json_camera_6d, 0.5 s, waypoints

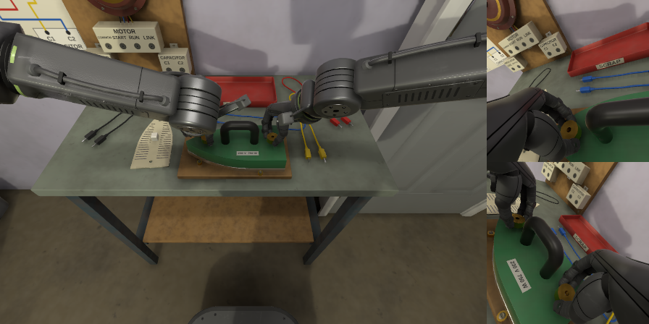R 67 -56 526, -14 68 72, -43 -70 58, 18, tips 13 24 104, 20 54 105, 5 57 105, -8 35 48, -18 34 43. L -82 -56 526, 16 53 83, 54 66 -53, 18, tips 10 -26 104, 20 -56 105, 4 -57 105, -8 -34 48, -18 -34 44. Base. Head 0 52. Camera 453, 0 -61 -79
{"right": {"position": [0.067, -0.056, 0.526], "rotation": [-0.893, 0.228, -0.388, -0.428, -0.696, 0.576], "gripper": 0.018, "thumb": [0.013, 0.024, 0.104], "index": [0.020, 0.054, 0.105], "middle": [0.005, 0.057, 0.105], "ring": [-0.008, 0.035, 0.048], "little": [-0.018, 0.034, 0.043]}, "left": {"position": [-0.082, -0.056, 0.526], "rotation": [0.830, -0.527, 0.183, 0.535, 0.661, -0.526], "gripper": 0.018, "thumb": [0.010, -0.026, 0.104], "index": [0.020, -0.056, 0.105], "middle": [0.004, -0.057, 0.105], "ring": [-0.008, -0.034, 0.048], "little": [-0.018, -0.034, 0.044]}, "base": [0.000, 0.000, 0.000], "head": [-0.001, 0.909]}

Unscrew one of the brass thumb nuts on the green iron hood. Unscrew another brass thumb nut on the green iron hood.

{"right": {"position": [0.069, -0.059, 0.528], "rotation": [-0.574, 0.524, -0.629, -0.812, -0.461, 0.358], "gripper": 0.003, "thumb": [0.013, 0.045, 0.096], "index": [0.018, 0.044, 0.102], "middle": [0.005, 0.045, 0.101], "ring": [-0.009, 0.036, 0.047], "little": [-0.018, 0.034, 0.043]}, "left": {"position": [-0.084, -0.058, 0.526], "rotation": [0.462, -0.793, 0.398, 0.884, 0.373, -0.282], "gripper": 0.003, "thumb": [0.017, -0.053, 0.092], "index": [0.018, -0.042, 0.100], "middle": [0.005, -0.041, 0.099], "ring": [-0.008, -0.036, 0.047], "little": [-0.018, -0.035, 0.043]}, "base": [0.000, 0.000, 0.000], "head": [-0.004, 0.907]}
